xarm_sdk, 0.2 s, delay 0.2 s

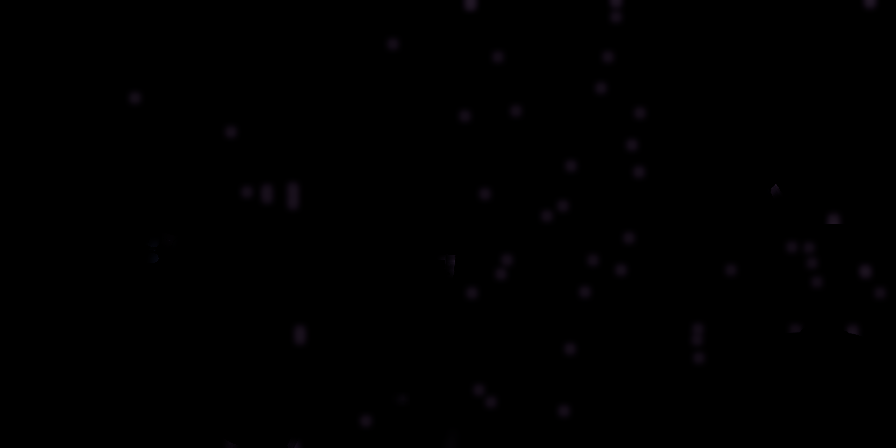R 660 259 1210, 82 52 -23, 50 -46 73, 0, tips 33 78 95, 31 110 121, 5 40 64, -10 38 59, -22 37 55. L 273 405 1392, 88 -21 -42, -17 -98 13, 96, tips 15 12 123, 21 -106 124, 4 -106 125, -13 -107 122, -28 -104 102. Camera 125 57 1501, 77 58 -26, 60 -80 0
right.set_servo_cartesian([660.1, 258.7, 1209.7, 107.5, -39.9, 110.9])
right.set_gripper_position(0)
right.move_thumb(32.9, 77.6, 94.6)
right.move_index(31.5, 109.9, 121.0)
right.move_middle(5.3, 40.2, 64.0)
right.move_ring(-9.8, 38.0, 58.8)
right.move_little(-21.7, 37.2, 54.5)
left.set_servo_cartesian([272.6, 404.7, 1391.7, 162.6, -63.6, 6.1])
left.set_gripper_position(850)
left.move_thumb(15.0, 11.9, 123.1)
left.move_index(21.1, -105.6, 124.2)
left.move_middle(4.0, -106.2, 125.3)
left.move_ring(-12.6, -106.9, 121.5)
left.move_little(-28.2, -104.4, 102.2)

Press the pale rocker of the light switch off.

right.set_servo_cartesian([583.5, 230.7, 1210.0, 108.9, -39.7, 110.7])
right.move_thumb(32.9, 77.6, 94.5)
right.move_index(28.9, 109.6, 121.3)
right.move_middle(5.4, 39.8, 64.5)
right.move_ring(-9.8, 38.0, 58.7)
right.move_little(-21.9, 37.3, 55.0)
left.set_servo_cartesian([271.6, 404.4, 1392.0, 162.6, -63.6, 6.1])
